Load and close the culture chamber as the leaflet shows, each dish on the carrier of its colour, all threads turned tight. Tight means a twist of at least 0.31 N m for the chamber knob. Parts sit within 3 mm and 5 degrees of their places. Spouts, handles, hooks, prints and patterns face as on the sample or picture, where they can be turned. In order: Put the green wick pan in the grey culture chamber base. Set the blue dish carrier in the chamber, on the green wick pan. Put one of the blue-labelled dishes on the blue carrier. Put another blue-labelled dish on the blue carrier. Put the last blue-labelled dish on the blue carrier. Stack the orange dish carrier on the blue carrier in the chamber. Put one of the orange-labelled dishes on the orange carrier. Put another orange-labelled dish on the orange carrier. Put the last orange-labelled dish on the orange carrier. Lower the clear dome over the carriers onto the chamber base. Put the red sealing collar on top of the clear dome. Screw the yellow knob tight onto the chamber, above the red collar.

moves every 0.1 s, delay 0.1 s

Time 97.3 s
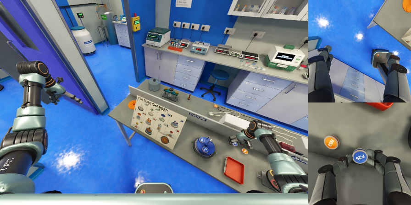C548 R649687319501600500402501518032t500475645i512523647m488524646e616608249 L368618359497600509600503500126t500575645i512426647m488426647e389592283 E500548

R497444498
R492448498500503501500
R484461498500514501500
R476476498500525501500
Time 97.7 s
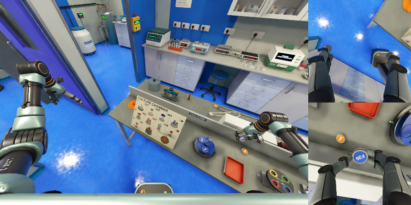C548 R647665319501600500403501522031t500475645i512523647m488524646e627596242 L367618359497600509600503500126t500575645i512426647m488426647e389592283 E500548

R472486498500532501500
R471492497500534501500
R470494497500535501500
R470495497500534500500
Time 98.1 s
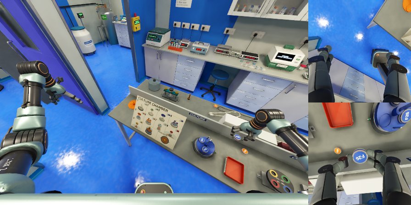C548 R634659318500600500424500565031t500475645i512523647m488524646e630592239 L368618359497600509600503500126t500575645i512426647m488426647e390592283 E500548

R470495497500534500500
R471494497500534501500
R470494497500535501500
R470494497500534500500
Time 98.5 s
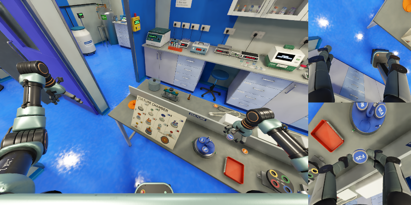C548 R621657318500600500466500594031t500475645i512523647m488524646e628595238 L368618359497600509600503500126t500575645i512426647m488426647e390592283 E500548

R469494497500535501500
R471495497500535501500
R475501497500535500500
R480510498500532500500
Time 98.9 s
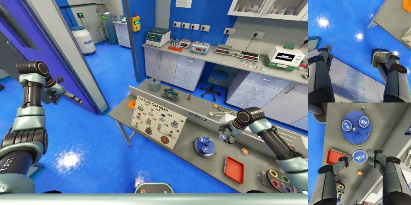C548 R608656317500600500517500599031t500475645i512523647m488524646e623602238 L368618359497600509600503500126t500575645i512426647m488426647e390592283 E500548

R488524498500521500500
R495534498
R499534498
R500528499500500500500
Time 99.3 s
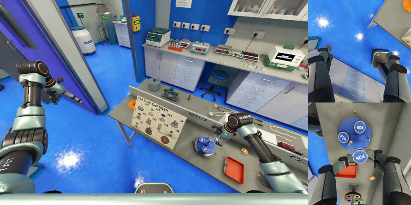C548 R604667317500600500541500591031t500475645i512523647m488524646e614612238 L368618359497600509600503500126t500575645i512426647m488426647e390592283 E500548

R500515499
R500504499
hold
hold
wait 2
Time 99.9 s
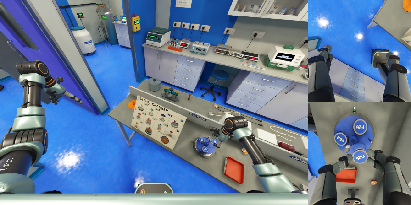C548 R604673317500600500541500591031t500475645i512523647m488524646e610616237 L368618359497600509600503500126t500575645i512426647m488426647e390592283 E500548

R501499499
hold
R501499499
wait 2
R500511499
R500523498
R499524498
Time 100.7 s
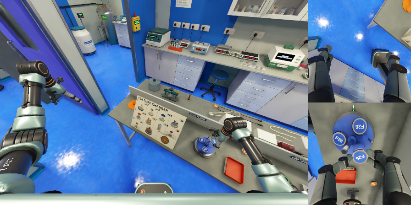C548 R604676317500600500541500591031t500475645i512523647m488524646e609617237 L368618359497600509600503500126t500575645i512426647m488426647e390592283 E500548

R500519499
R500514499
R500509499
R500504499
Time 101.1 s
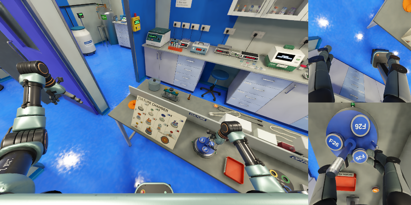C548 R604684317500600500541500591031t500475645i512523647m488524646e604620237 L368618359497600509600503500126t500575645i512426647m488426647e390592283 E500548

R500501499
hold
hold
Rt500507498i500495499m500495499
Rt500502500i500498500m500498500
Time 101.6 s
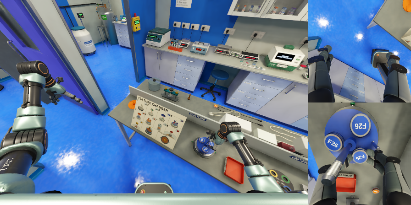C548 R604685317500600500541500591031t500475645i512523647m488524646e603621237 L368618359497600509600503500126t500575645i512426647m488426647e390592283 E500548

Rt500499500i500501500m500501500
Rt500498500i500502500m500502500
Rt500497500i500504500m500504500
Rt500496500i500505500m500505500
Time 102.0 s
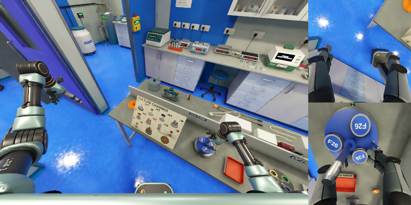C548 R604685317500600500541500591035t500473645i512524647m488525646e603621237 L368618359497600509600503500126t500575645i512426647m488426647e390592283 E500548

Rt500496500i500505500
hold
hold
Rm500501500
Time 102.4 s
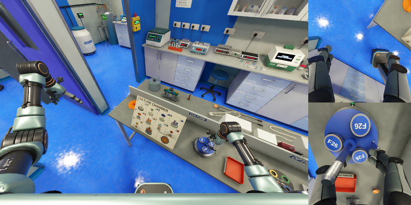C548 R604685317500600500541500591044t500469645i512530647m488530647e603621237 L368618359497600509600503500126t500575645i512426647m488426647e390592283 E500548

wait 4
R501496499
R501481499
R500465499t500504500i500495500m500496500
R500454498t500505500m500495500
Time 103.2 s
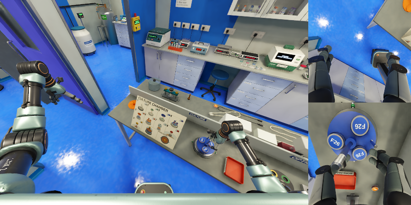C548 R604680317500600500541500591045t500469645i512530647m488530647e605619237 L368618359497600509600503500126t500575645i512426647m488426647e390592283 E500548

R501449500500501501500t500502500i500499500m500499500
R504452508500506501500t500504499i500497499m500497499
R507458519500512500500t500501500i500499500m500498500
R511477533500521500500t500503500i500497500
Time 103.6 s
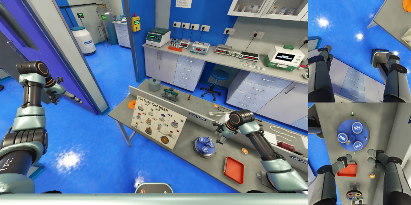C548 R605659320500600501547499588036t500473645i512526646m488527646e615611240 L368618359497600509600503500126t500575645i512426647m488426647e390592284 E500548

R514495544500530500500t500506499i500495499m500496500
R515505548499533500500t500500501i500499500m500500501
R514507547500532500500t500498500i500501500
R513508542500530500500m500501500
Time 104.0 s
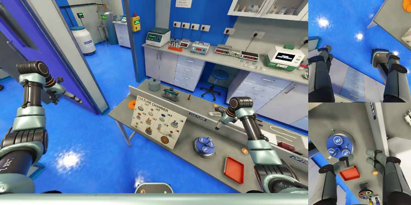C548 R611657338499600500579501561031t500476645i512523646m488524647e607614257 L368618359497600509600503500126t500575645i512426647m488426647e390592283 E500548

R512508537500527499500
R510506531501522499500
R508505524501517499500
R505503513501510499500
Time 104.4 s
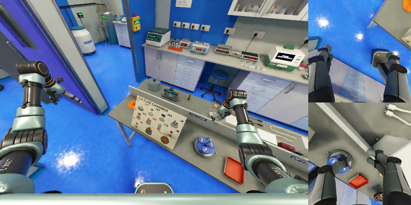C548 R616660354499600500596501527034t500473645i512525646m488525646e599610275 L368618359497600509600503500126t500575645i512426647m488426647e389592283 E500548

hold
hold
hold
hold
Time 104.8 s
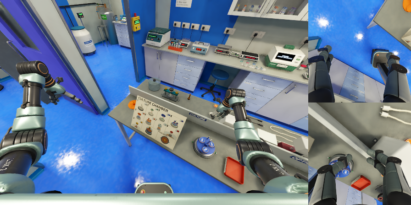C548 R616661356500600500598500522034t500473645i512525646m488525646e597609279 L368618359497600509600503500126t500575645i512426647m488426647e389592283 E500548

hold
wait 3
R500499498
hold
hold
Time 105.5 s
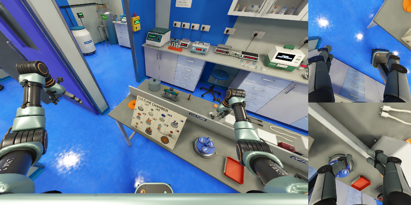C548 R616661356500600500598500522034t500473645i512525646m488525646e597609278 L368618359497600509600503500126t500575645i512426647m488426647e390592283 E500548

B502504502
B506511506
B512520511
B516528515
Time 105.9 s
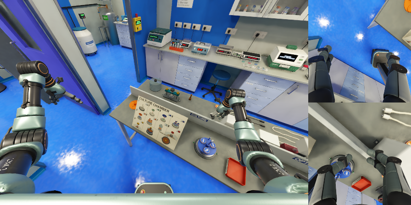C548 R616661357499600501598500522034t500473645i512525646m488525646e597609279 L367617359497600509600503500126t500575645i512426647m488426647e389592284 E500548

B520535519
B524542522
B527547526
B528551528
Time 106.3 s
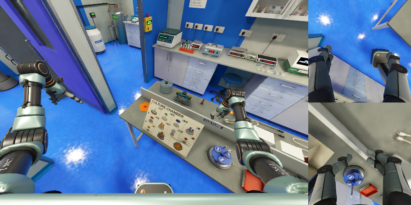C548 R616661356500600500598500522034t500473645i512525646m488525646e600609276 L367618359497600509600503500126t500575645i512426647m488426647e392592283 E500548

B531556530
B532558531
B532558532
B532559532
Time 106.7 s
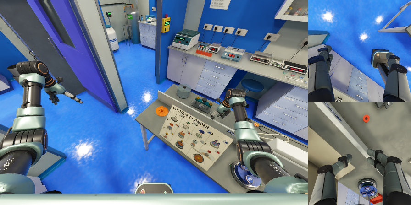C548 R616661356500600500598500522034t500473645i512525646m488525646e601609275 L367618359497600509600503500126t500575645i512426647m488426647e393592282 E500548

B533560532
B531557531
B530553530
B527549527
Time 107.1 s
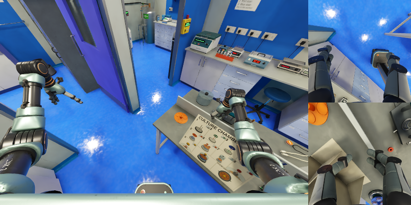C548 R617661356500600500598500522034t500473645i512525646m488525646e602609275 L368618358497600509600503500126t500575645i512426647m488426647e393592282 E500548

B525544524
B522539521
B518531517
B513523513
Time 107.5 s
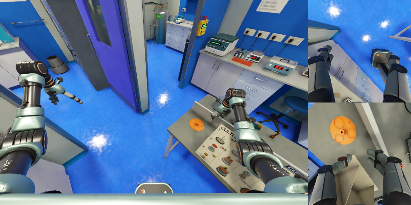C548 R617661356500600500598500522034t500473645i512525646m488525646e601609276 L368619358498600509600503500126t500575645i512426647m488426647e393592282 E500548

B509516509
B505508505
hold
hold
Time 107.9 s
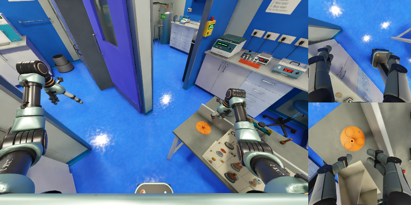C548 R617660356500600500598500522034t500473645i512525646m488525646e599609277 L368619358498600509600503500126t500575645i512426647m488426647e391592282 E500548

hold
hold
hold
hold
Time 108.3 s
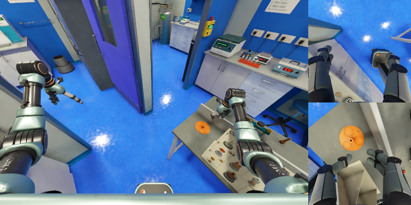C548 R616661356500600500598500522034t500473645i512525646m488525646e597609279 L367618359497600509600503500126t500575645i512426647m488426647e389592283 E500548

hold
hold
hold
R500501498500501500500
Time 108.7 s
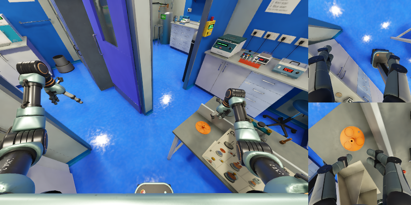C548 R616661356500600500598500522034t500473645i512525646m488525646e598609278 L368618359497600509600503500126t500575645i512426647m488426647e390592283 E500548

R494511500500504500500
R488522501500508500500
R485528501500511500500
R485530501500512500500
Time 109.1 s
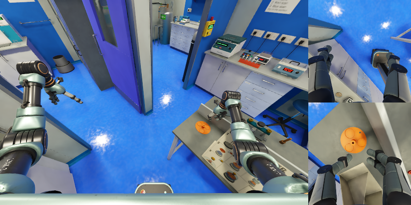C548 R613667357500600500599500514034t500473645i512525646m488525646e595610279 L368618359497600509600503500126t500575645i512426647m488426647e389592283 E500548

R486529501500511500500
R489525500501510500500
R493522500501509500500
R496519499500507500500
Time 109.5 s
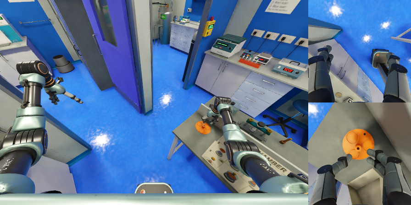C548 R608680357500600500600500497034t500473645i512525646m488525646e589612280 L368618359497600509600503500126t500575645i512426647m488426647e390592283 E500548

R499510499
hold
hold
hold
R499509498
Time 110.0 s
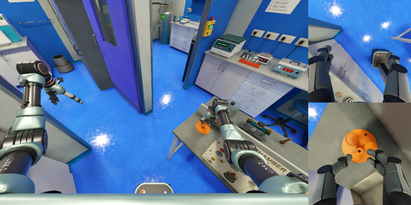C548 R607684358500600500600500493034t500473645i512525646m488525646e588612281 L368618359497600509600503500126t500575645i512426647m488426647e390592283 E500548

R499519499
R499520499
R499517500
R500513499
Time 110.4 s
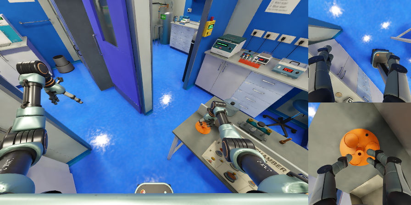C548 R607691358500600500600500493034t500473645i512525646m488525646e586611283 L368618359497600509600503500126t500575645i512426647m488426647e390592283 E500548

R500508498
hold
R500500498
Rt500503500i500496500m500496500
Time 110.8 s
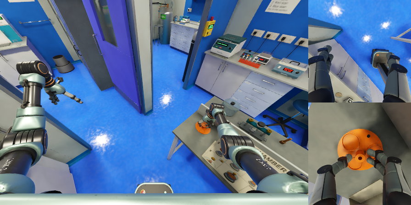C548 R606695357500600500600500493034t500473645i512525646m488525646e585610285 L368618359497600509600503500126t500575645i512426647m488426647e390592283 E500548

Rt500504500m500495500
R501499499t500504500i500495500
Rt500504500i500495500m500495500
Rt500504500i500495500m500495500
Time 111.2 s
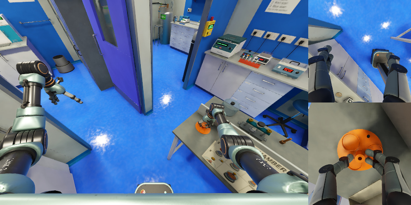C548 R607695358500600500600500493027t500477645i512521646m488521646e585610285 L368618359497600509600503500126t500575645i512426647m488426647e390592283 E500548

Rt500504500i500495500
Rt500504500i500495500m500495500
Rt500504500i500495500m500495500
Rt500504500i500495500m500495500
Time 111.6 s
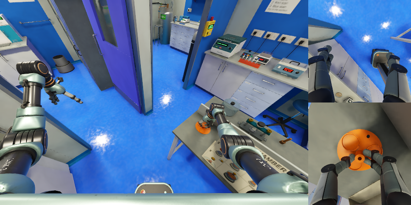C548 R607695358500600500600500493017t500481645i512515646m488516647e585610285 L368618359497600509600503500126t500575645i512426647m488426647e390592283 E500548

Rt500499500i500495500m500501500
Rt500502499i500499499m500498499
Rt500506498i500497498m500496498
Rt500508497i500497498m500494498
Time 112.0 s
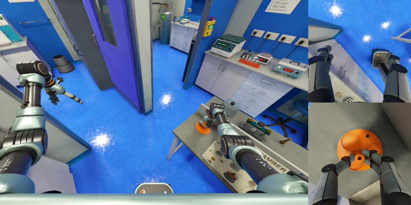C548 R607695358500600500600500493015t500482645i512513646m488514646e585610285 L368618359497600509600503500126t500575645i512426647m488426647e390592283 E500548

hold
Ri500496499
Rt500506498
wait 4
R499498499
hold
hold
hold
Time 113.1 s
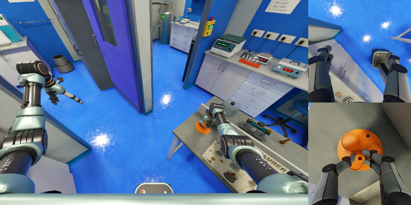C548 R606695358500600500600500493013t500483645i512513646m488514646e585610285 L368618359497600509600503500126t500575645i512426647m488426647e390592283 E500548

R501483498
R502466497
R506456493501497500500
R510453490500493500500t500507498i500494498m500494498
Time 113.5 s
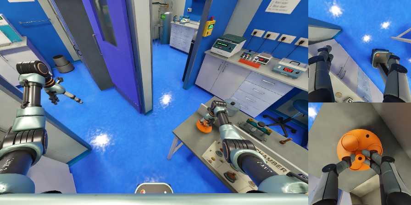C548 R607686357500600500600500493013t500483645i512513646m488514646e587612282 L368618358497600509600503500126t500575645i512426647m488426647e390592282 E500548

R515454488500490500500
R519453487500488501500t500509497i500493497m500493497
R519457485499487501500
R518459486500487500500i500493497m500492497
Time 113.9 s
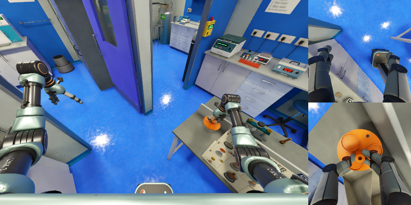C548 R614666352500600501600500509012t500484645i512513646m488514646e596613274 L368618359497600509600503500126t500575645i512426647m488426647e390592283 E500548

R517462487500488500500m500493498
R515467488499490500500
R512472490500492500500
R509478492500494500500
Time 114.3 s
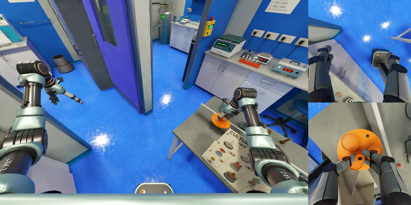C548 R620651347500600500597500526012t500484645i512512646m488513646e605609270 L368618359497600509600503500126t500575645i512426647m488426647e389592283 E500548

R505487495
R502495498500499500500
hold
hold
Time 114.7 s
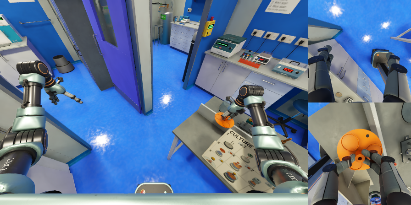C548 R622646346500600501595500530012t500484645i512512646m488513646e609606269 L368618359497600509600503500126t500575645i512426647m488426647e389592283 E500548

hold
hold
B499498497
B497494489
B493488477
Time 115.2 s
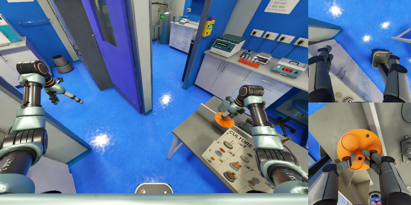C548 R622646346500600501595499530012t500484645i512512646m488513646e609606269 L368618359497600509600503500126t500575645i512426647m488426647e390592282 E500548

B490481464
R505500497500500501500 B486474453
B483470445
B480466436
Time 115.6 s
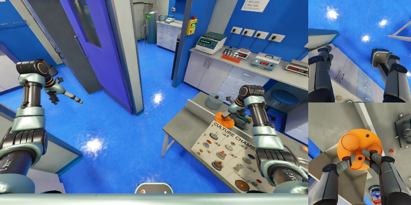C548 R623646345500600500595500530012t500484645i512512646m488513646e608606271 L368619358498600509600502500126t500575645i512426647m488426647e388592280 E500548

R501499497 B479463430
B478461426
B477461426
B476461424
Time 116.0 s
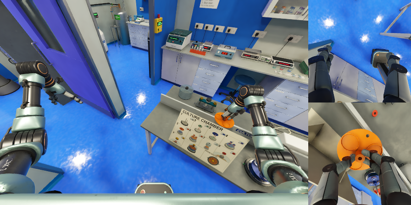C548 R622646346500600500595500530012t500484645i512512646m488513646e605606273 L367618358497600509600503500126t500575645i512426647m488426647e385592280 E500548

B477462426
B479465432
B481468439
B483471445
